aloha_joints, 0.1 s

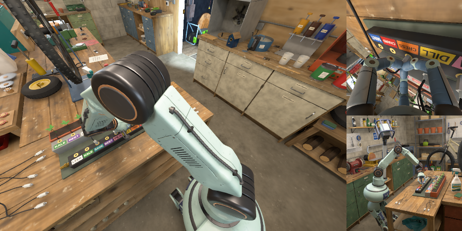R joints -31 32 101 -57 56 13, 500 126 949, 34 -55 -77, 59 76 -27, 1, tips 0 -11 131, 2 2 129, -11 5 132. Torso joints 267. Base. Camera 30 164 1510, 50 -37 -78, -60 -80 0
[-0.544, 0.553, 1.759, -0.993, 0.985, 0.234, 0.01, 0.000, -0.011, 0.131, 0.002, 0.002, 0.129, -0.011, 0.005, 0.132, 0.267, 0.000, 0.000, 0.000]

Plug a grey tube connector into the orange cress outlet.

[-0.538, 0.548, 1.760, -0.983, 0.983, 0.219, 0.00, 0.000, 0.003, 0.124, -0.008, -0.005, 0.121, 0.007, -0.004, 0.119, 0.266, 0.000, 0.000, 0.000]
